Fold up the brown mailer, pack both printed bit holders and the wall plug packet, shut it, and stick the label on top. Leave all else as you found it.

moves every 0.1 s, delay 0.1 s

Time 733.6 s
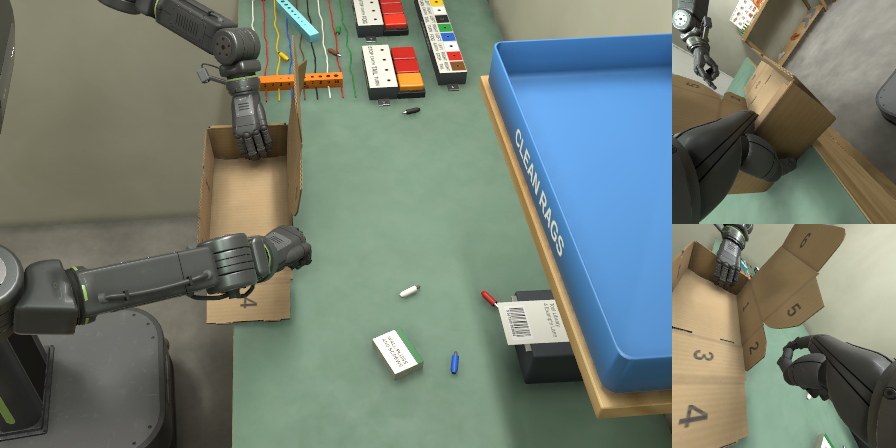C546 R478719440513597521553475581000t528566579i524593602m505534554r492531550l482532546e398661379 L456738528517599502496498600006t512470604i517452604m504451604r489452602l477452592e391687595

L498491500t500501500i500498500m500498500r500498500l500497500
L498485500498500498500t500501499i500497500m500497500r500497500l500497500e501492505
L498471502493496494500t500506500i500494501m500494501r500493500l500493500
L498459503487493489500t500512500i500488501m500488501r501491500l500489500
L498450504485493490500t500517501i500483501m500485501r500487500l500484500
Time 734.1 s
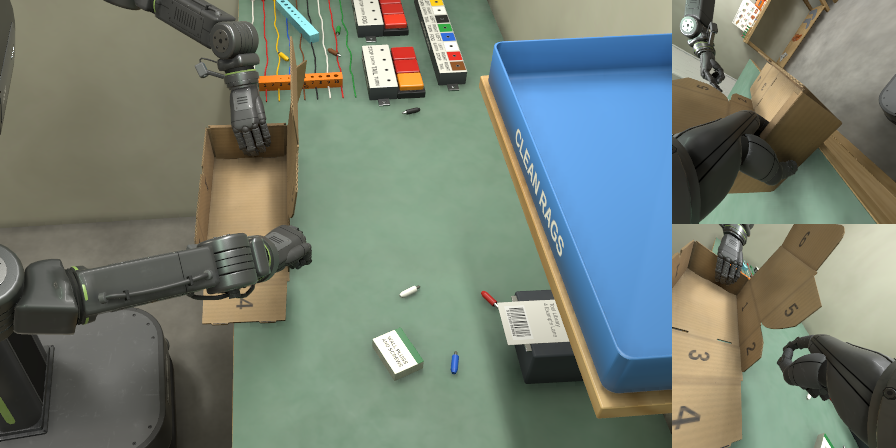C546 R478719440513597521553475581000t528566579i524593602m505534554r492531550l482532546e398660380 L456731528521598499493503600015t512474604i517446605m504446605r489446602l477446592e389684599

L498449500485495494500t500519500i500480500m500481500r500485500l499482500
L501459484486494503500t500519500i500480500m500482500r500481500l500483499
L504472466487492511500t501519500i501481500m500481500r500481501l499482495
L506489451489490517500t501517499m500483500r500482500l500486494
L506502448492489519500i500492499l500492496
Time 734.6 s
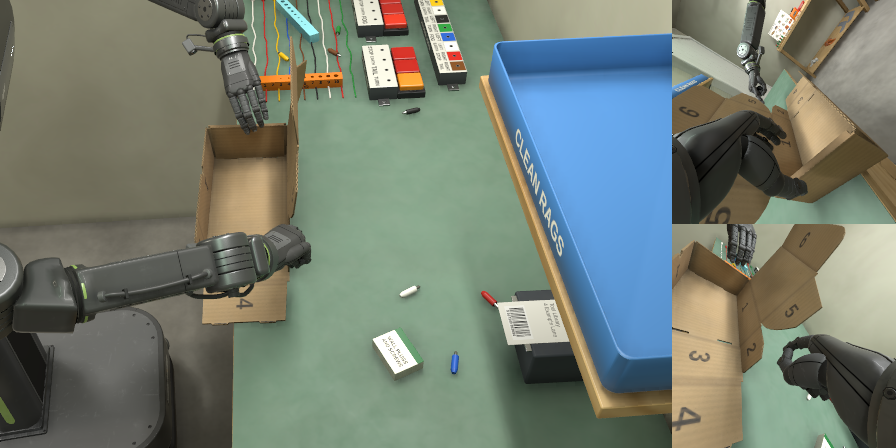C546 R478719440513597521553475581000t528566579i524593602m505534554r492531550l482532546e398660380 L457714522522596481482523596073t512503605i517416606m504419606r489421603l477420590e390683598

L504521459499491516500r500492499l500494497
L502536475505495511500i500498499
L500546490511498507500
L499548497514499505500
L499543499513499504500
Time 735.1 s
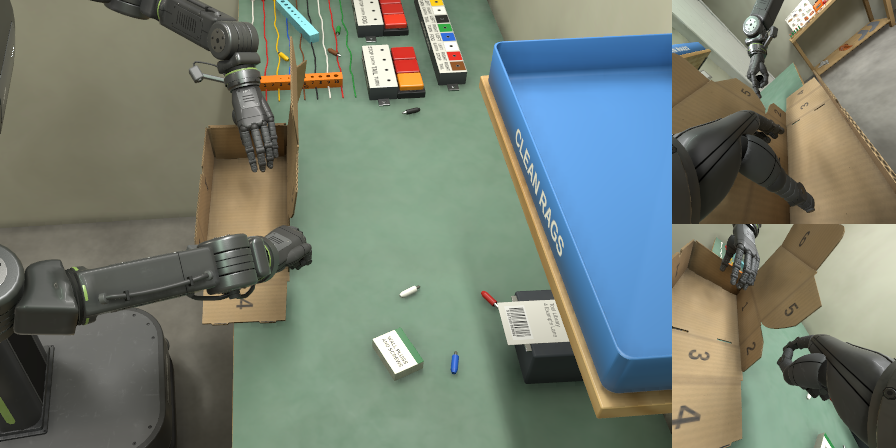C546 R478719440513597521553475581000t528566579i524593602m505534554r492531550l482532546e398660380 L459726508504599486469515594081t513510603i518414605m504411605r489410602l477413586e397687586

L499535499510500502500e507502486
L499526500506500501500
L499519501
L498512501
hold
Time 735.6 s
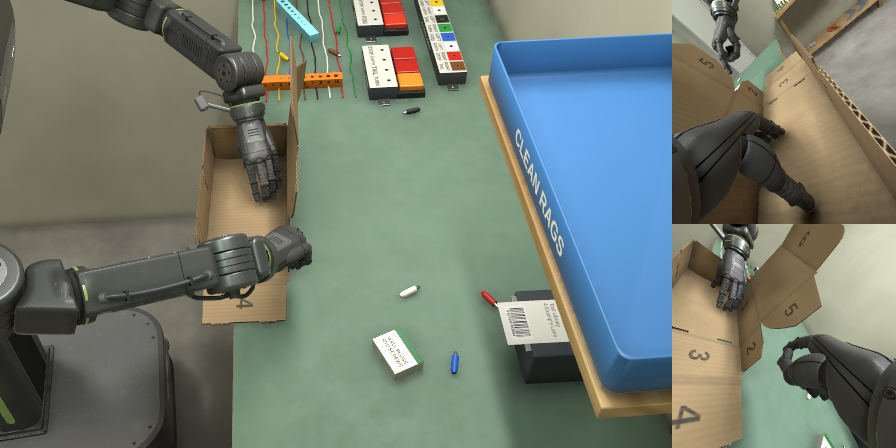C546 R478719440513597521553475581000t528566579i524593602m505534554r492531550l482532546e398660380 L459739508501600497468503595081t513511603i518415605m504411605r489410602l477412586e399688582

hold
Li500496499
Li500495498
Li500495498
Re498504500 Li500497499m500499501
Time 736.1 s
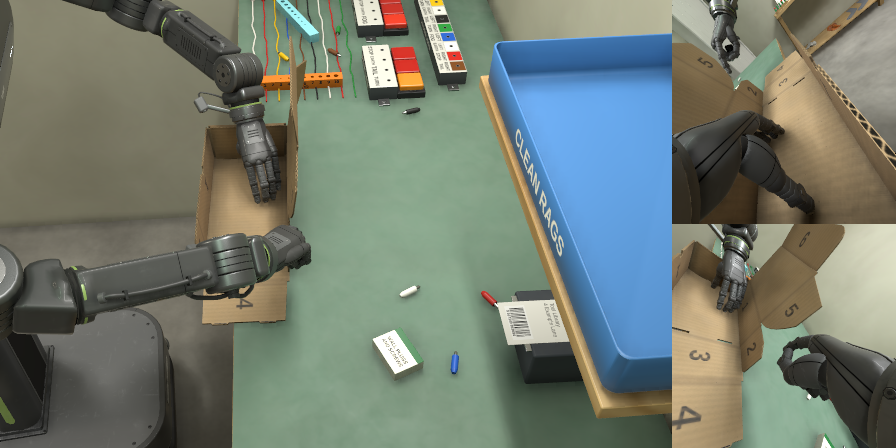C546 R478719440513597521553475581000t528566579i524593602m505534554r492531550l482532546e398660380 L459739508501600497468503595081t513511603i518413605m503411605r489410602l477412586e399688582

Re496512501 Li500498499
Re494519502
Re494524504
R500500501e493528506 Lm500499501
Re492532508 Lt501498500
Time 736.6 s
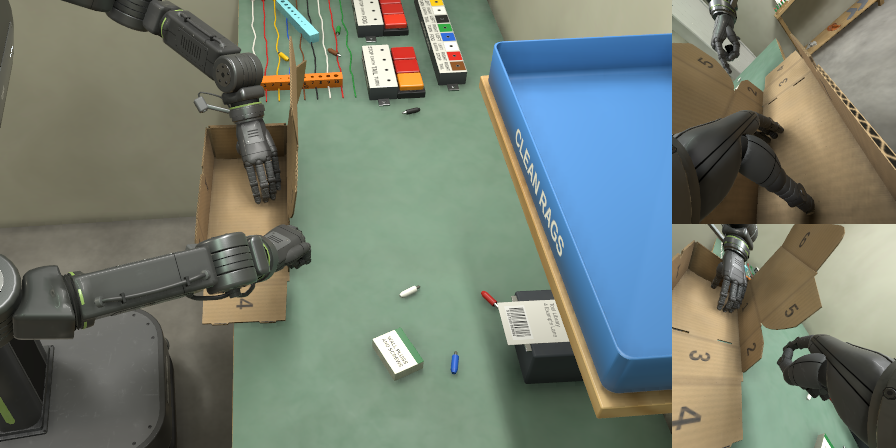C546 R478719440513597521553475581000t528566579i524593602m505534554r492531550l482532546e396668381 L459739508502600497468504595081t513511603i518411604m503411605r489410602l477412586e399688582

Re491536511
Re491540515
Re492544520 Lt501498501m500499501
Re493547526
Re495549533 Lt501497501
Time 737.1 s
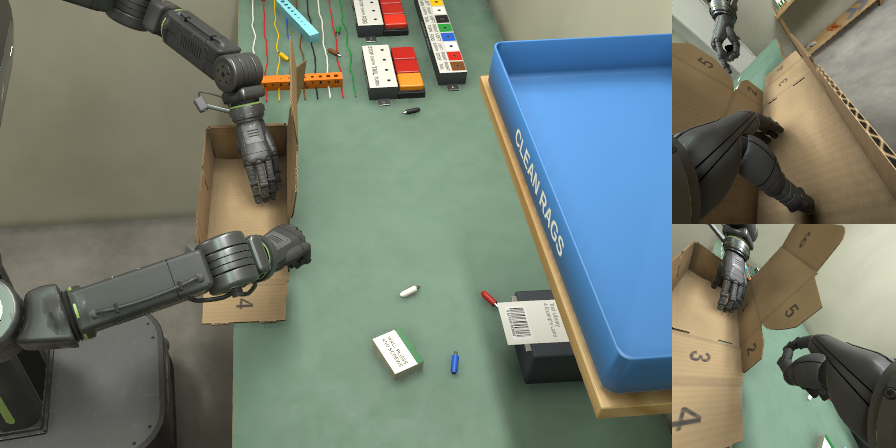C546 R478719440513597521553475581000t528566579i524593602m505534554r492531550l482532546e392685387 L459739508502600497468503595081t513511603i518411604m504411605r489410602l477412586e399688582

Re498548539
Re501546545 Lm499498501
Re503533536
R500499501 Lt501496501
R500499501499500500500
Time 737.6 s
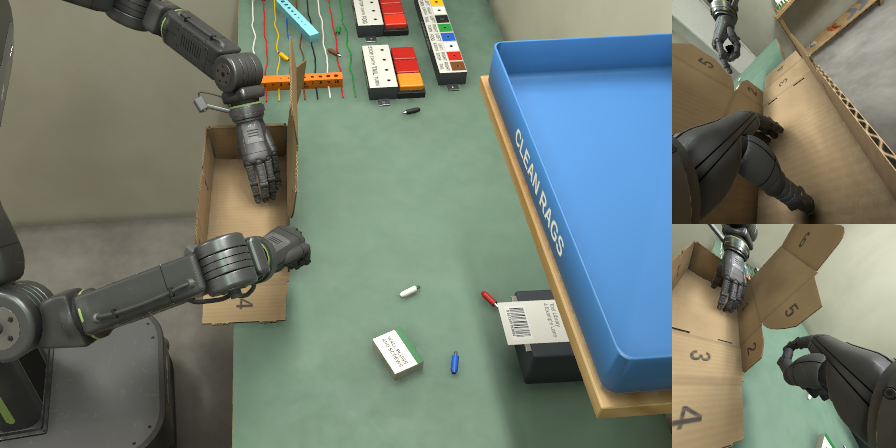C546 R478719440513597521553475581000t528566579i524593602m505534554r492531550l482532546e391702402 L458739508502600497468504595081t513511603i518411604m503410606r489410602l477412586e399688582

Lt501496501
Lt501495501
hold
Lt501494501
Lt501495501
L499507500t501496500
Lt501497500m499500500
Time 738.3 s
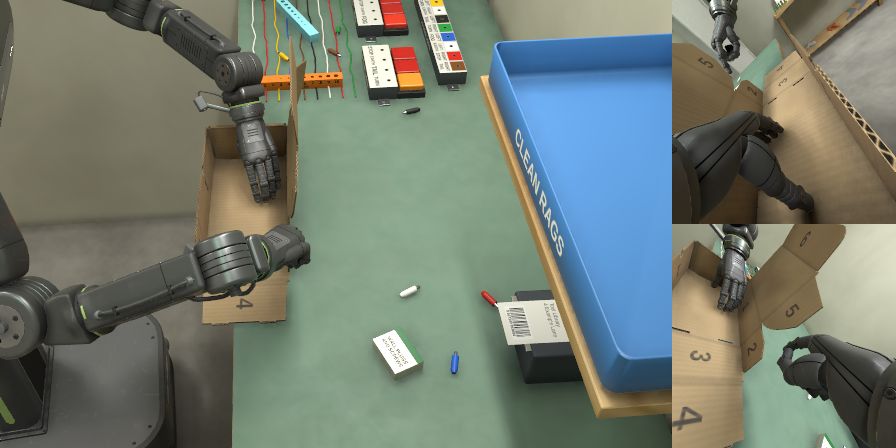C546 R478719440513597520553476581000t528566579i524593602m505534554r492531550l482532546e392702402 L458739508501600497468503595081t513510603i518411604m503409606r489410602l477412586e399688582

Lm500501500
Lt501496501
hold
Lm499501501
hold
hold
Lm499501501
hold
hold
hold
hold
Lm499502501
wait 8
Lm499503502
hold
hold
hold
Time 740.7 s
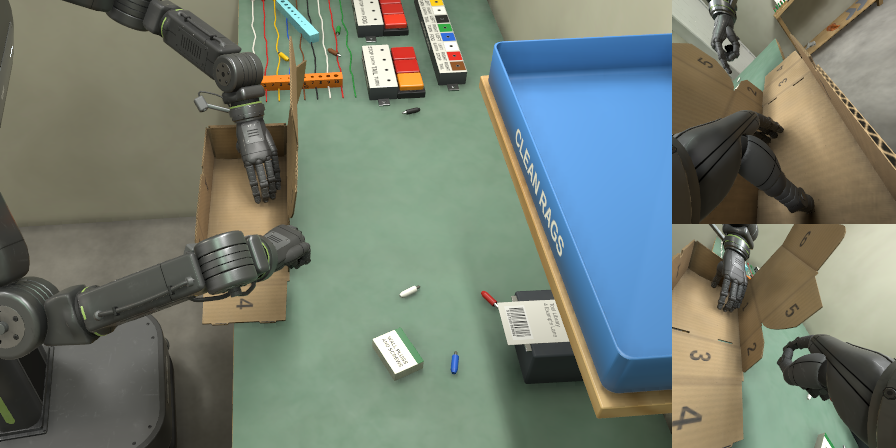C546 R478719440513597520553476581000t528566579i524593602m505534554r492531550l482532546e392702402 L458739508502600497469504595081t513511602i518411604m503410606r489410602l477412586e399688582

Lt501496501
hold
Lm499503501
hold
R501503499
R505519492503496498500e501496496
R509538486505492497500e505492494
R510550496505489497500e510496502
R507550512504489498500
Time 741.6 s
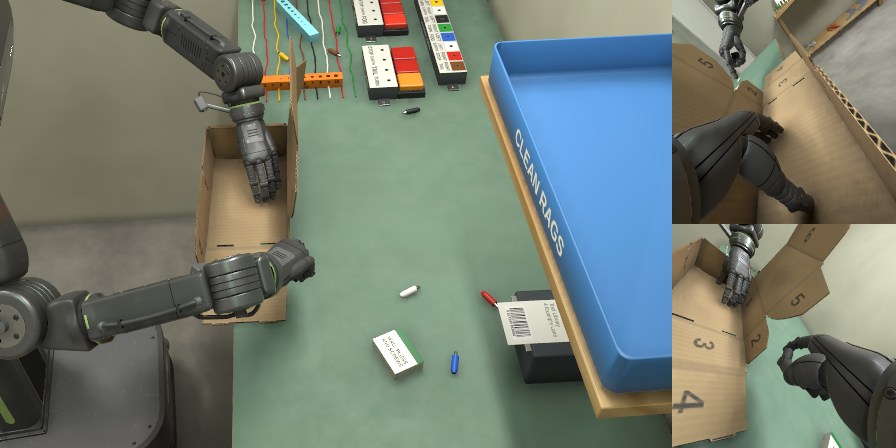C546 R480729437514596526546471584000t528566579i524593602m505534554r492531550l482532546e393700401 L458739508502600497469503595081t513511602i518411604m503410605r489410602l477412586e399688582

R494539523502492499500 Lm500503501
R481527523
R469513516 Lm499503500
R464505511
R464499513
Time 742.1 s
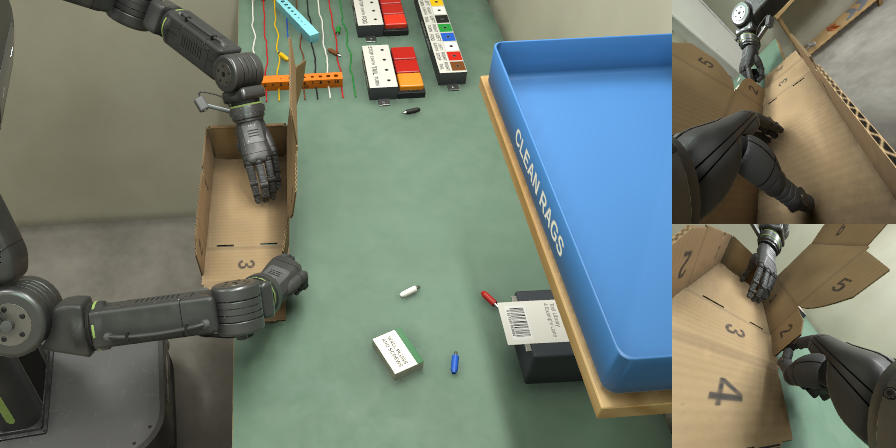C546 R473740445513595528540469586000t528566579i524593602m505534554r492531550l482532546e387704403 L458739508501600497469503595081t513511602i518411604m503410605r489410602l477412586e399688582

R466498518500501500500
R471498526500503500500
R476498531500505500500 Lm500503502
R483499535500507500500i502500500
R491499538500508500500
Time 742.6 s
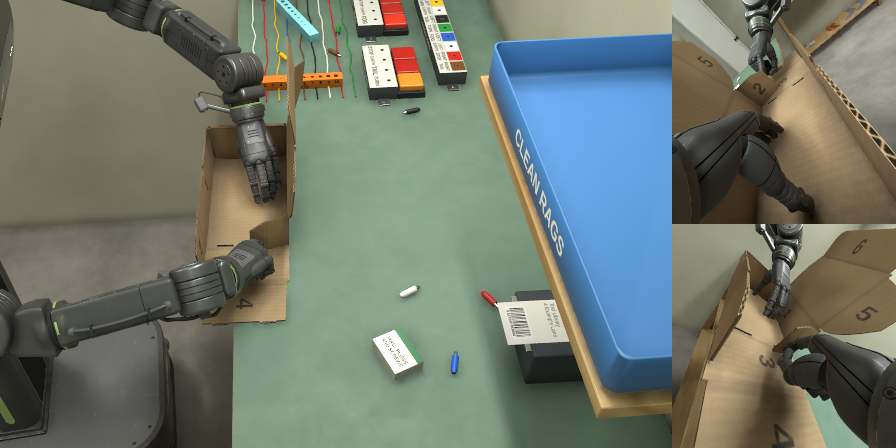C546 R461739455514595527545469584000t528566579i523592602m505534554r492531550l482532546e375707402 L458739508501600497469503595081t513511602i518411604m503410605r489410602l477412586e399688582

R500500538500508500500
R508500537500508500500i502501499
R514500532500508500500
R516497525500506500500
R509483512500501500500
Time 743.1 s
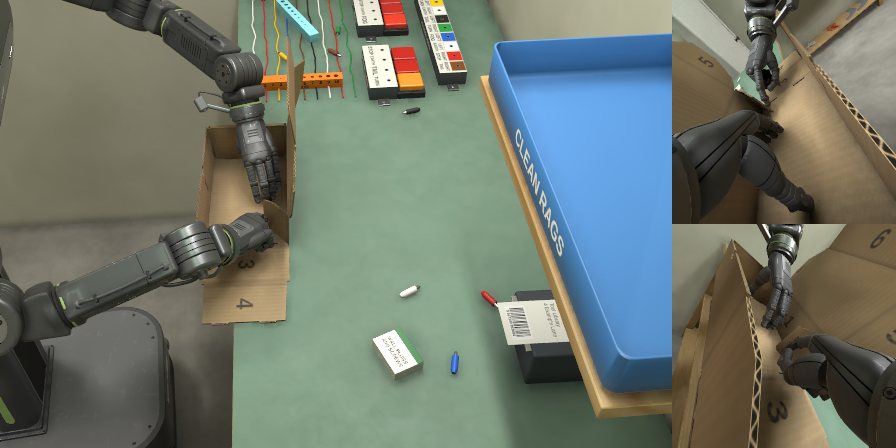C546 R463739469517595525555470578000t528566579i525591602m505534554r492531550l482532546e377712411 L458739508501600497468503595081t513511603i518411604m503410605r489410602l477412586e399688582

R500468500499495500500i500501500
R495454491499489501500i499501500
R495450486498487501500i499501500e519482479
R490457477499490501500i499502499
R483469466
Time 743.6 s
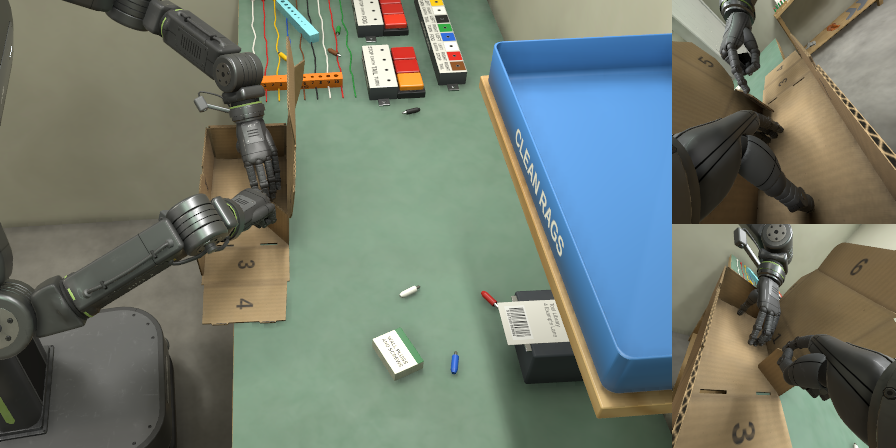C546 R463723466514596525545471585000t528566579i525592602m505534554r492531550l482532546e384706404 L459739508501600497468503595081t513511603i518411604m504410605r489410602l477412586e399688582

R473484455501502500500i499500500 Lm499504501
R467496448501507500500
R464504445502510500500e440492481
R465506446501510499500e441493489 Lt500496501
R475505462501507500500
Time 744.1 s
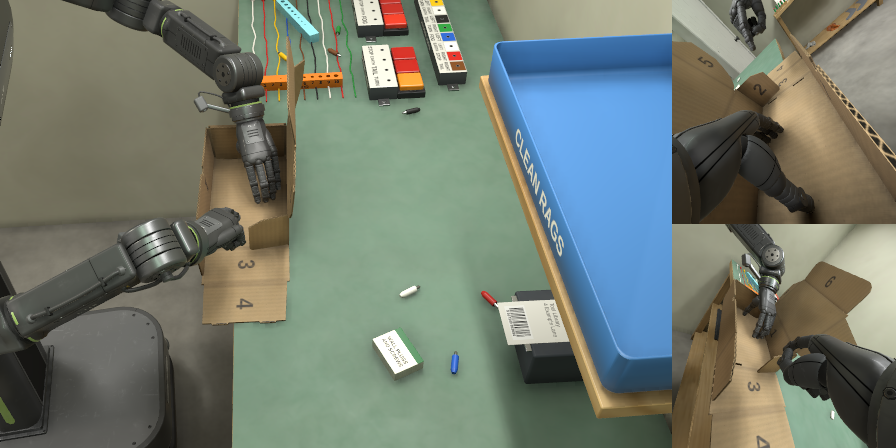C546 R450720445517595526552469580000t528566579i524592602m505534554r492531550l482532546e364702394 L458739508501600497469503595081t512511602i518411604m503410605r489410602l477412586e399688582

R487503479 Lm500504502
R496501494
hold
hold
hold
hold
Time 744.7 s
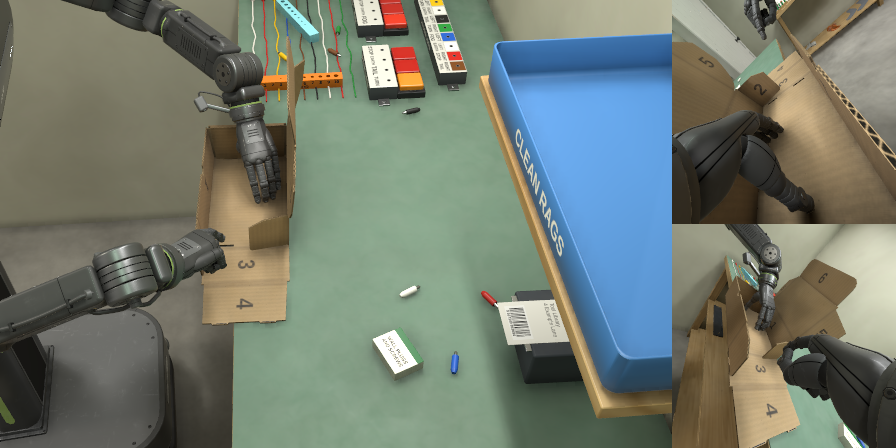C546 R447720439517595526554469578000t528566579i524592602m505534554r492531550l482532546e359701394 L458739508502600497468504595081t513511603i518411604m503410606r489410602l477412586e399688582

R501501500
hold
hold
Lm500504501
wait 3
Lt501496500
hold
hold
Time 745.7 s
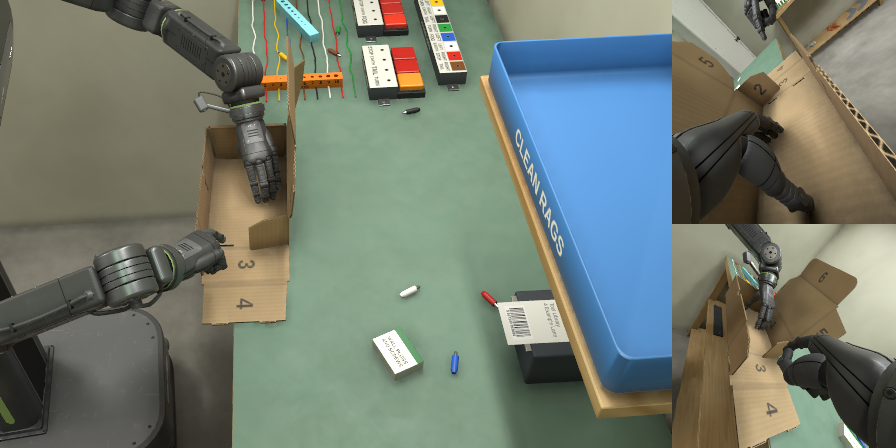C546 R447721439517595526554469578000t528566579i524592602m505534554r492531550l482532546e359701394 L458739508501600497468503595081t513511602i518411604m503410605r489410602l477412586e399688582

Lt501495501
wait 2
R482511498499501500500
R463524497498502501500
R451536499499503501500
R453541503 Lm499504501
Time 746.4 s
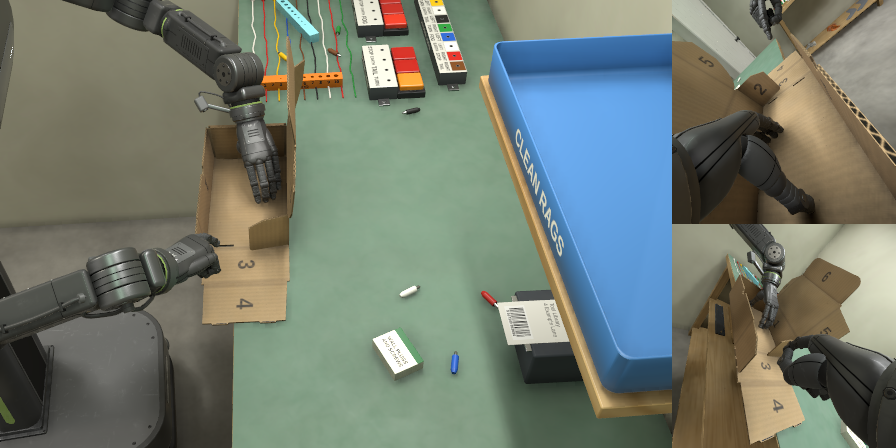C546 R440725438517595524556470578000t528566579i524592602m505534554r492531550l482532546e348701396 L459739508501600497468503595081t513511602i518411604m504410605r489410602l477412586e399688582

R474540509501502500500
R495538515500500500500i502498501
R518531518i506491505
R532523519i511486508
R539506516497496502500i505492503 Lm501499500
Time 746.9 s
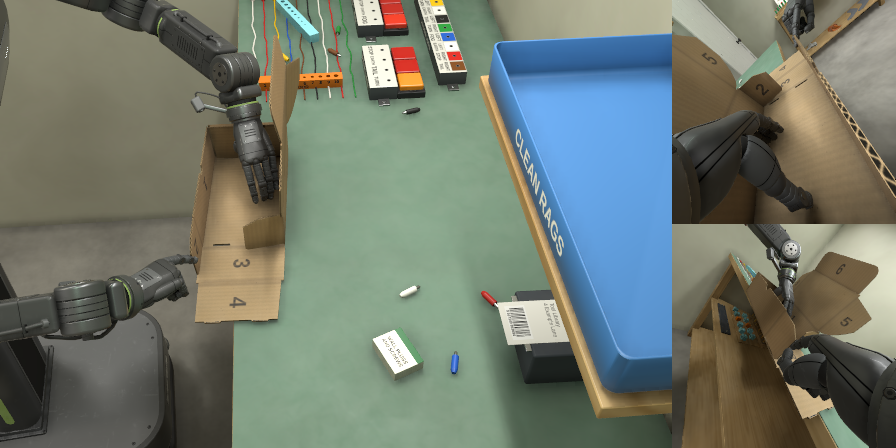C546 R434740442519594527557467575000t528566579i523595601m505534554r492531550l482532546e344705402 L458739507502600497468503595081t514508603i518411604m503413606r489410602l477412586e399688582

R537499515498494501500i501497501 Lt498498501m500498500
R533497519499490500500i499500500e546508501 Lm499498500
R529498524499486500500 Lt496498500m499498500
R524498529500484500500 Lt496498500m499497500
R517499533500483500500 Lt495498500
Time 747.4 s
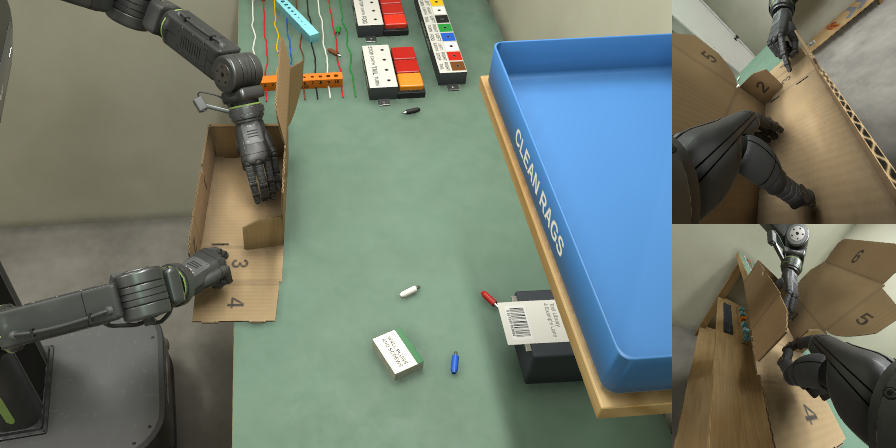C546 R448740450515595527547469583000t528566579i524592602m505534554r492531550l482532546e364709403 L458739508501600498468502595081t516507603i518411604m504412605r489410602l477412586e399688582

R507499536500483500500 Lm499496500
R498500536500484499500
R488501533500485500500 Lt494498500
R483499527500487500500 Lm499496500
R489487517500494500500 Lt493498500
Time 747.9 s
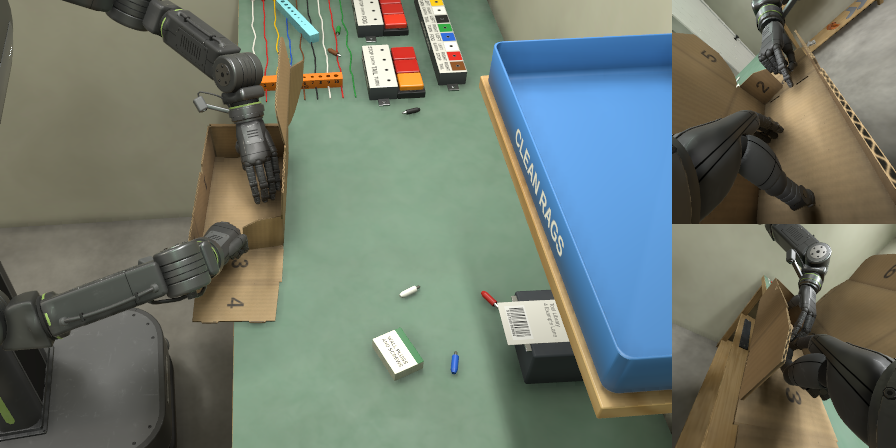C546 R449740465508595529526469592000t528566579i524592602m505534554r492531550l482532546e373710406 L458739508501600498468502595081t515507603i518411604m503411605r489410602l477412586e399688582

R499473506500502500500
R505459498499510500500 Lt493498500
R504452493498514501500e502486479 Lt492498500
R499453484497517502500e496482474
R496459473497518502500 Lm500498501
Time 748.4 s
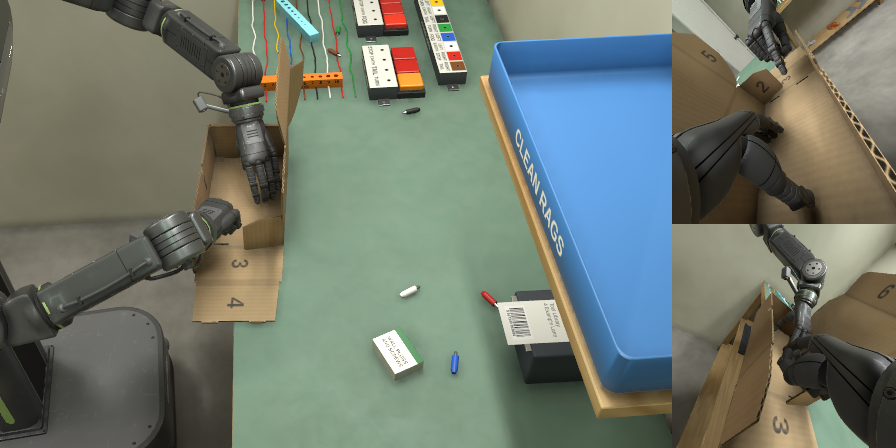C546 R448726466510596527533471590000t528566579i524592602m505534554r492531550l482532546e373706400 L458739508501600498468502595081t515507603i518411604m503410605r489410602l477412586e399688582

R493473459497519502500 Lt491498500
R491485447497520502500
R489494439496520503500 Lt492497500
R489498439496519503500 Lm500499500
R492499456497513502500 Lt496497500
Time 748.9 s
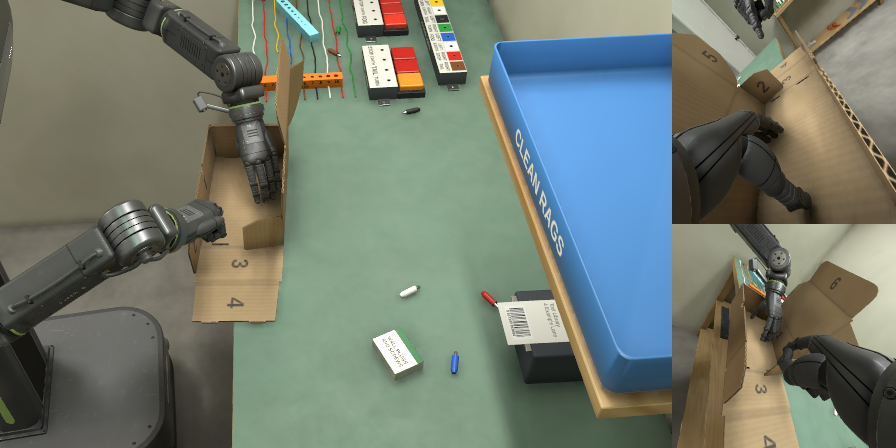C546 R445717446513597519558477578000t528566579i524592602m505534554r492531550l482532546e360699391 L458739508501600497468503595081t510507603i518411604m503409606r489410602l477412586e399688582

R496500477498507501500
Lt498497500
hold
Lt499498500m500501500
Lm500501500
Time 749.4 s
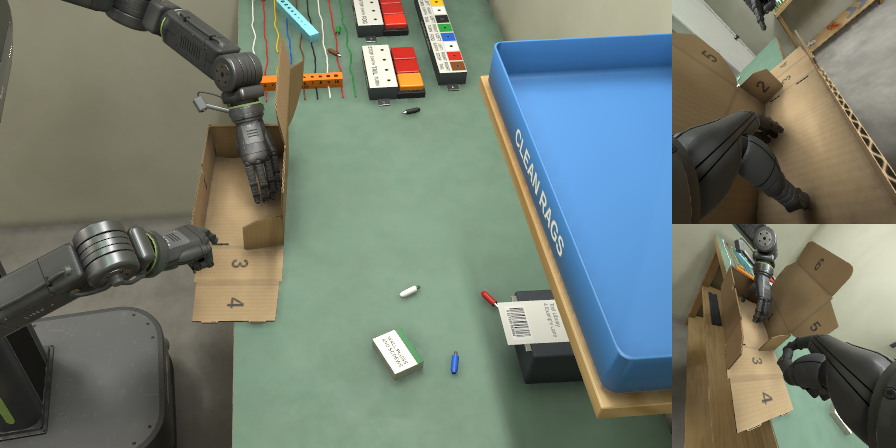C546 R443717437514598516565479573000t528566579i524592602m505534554r492531550l482532546e356698391 L458739508501600498468502595081t510507603i518411604m504409605r489410602l477412586e399688582

Lt500498501
hold
Lt500497501
Lt501497501
hold
Lt502497501m499501501
hold
Lt502498501
Lt503498501
hold
Lt503498500
Lt504498500
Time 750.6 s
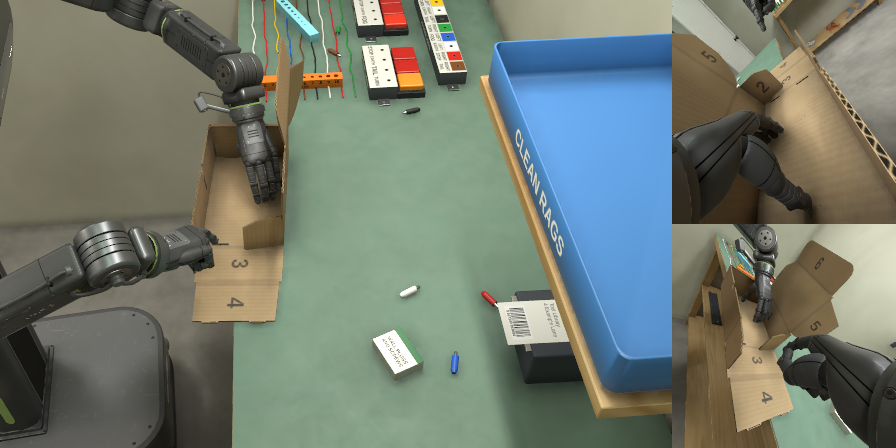C546 R444717437514598516565479573000t528566579i524592602m505534554r492531550l482532546e356698391 L459739508501600498469503595081t511508603i518411604m504410605r489410602l477412586e399688582

hold
hold
Lt505499501
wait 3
Lt506498500
hold
hold
Lm498501501
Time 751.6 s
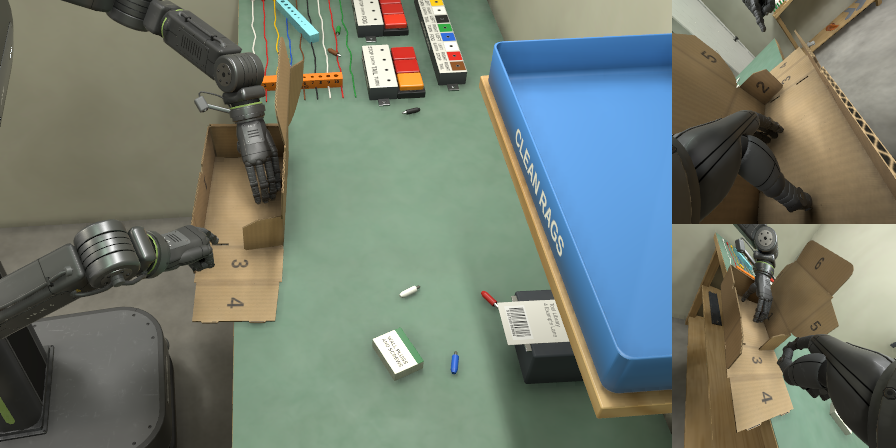C546 R444717437514598516565479573000t528566579i524592602m505534554r492531550l482532546e356698391 L459739508501600498469503595081t512508603i518411604m504410605r489410602l477412586e399688582

Lt506499501
Lt507499501
Lm498502501
Lt507499500
hold
Lt507498500
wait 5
Lm498502500
hold
hold
hold
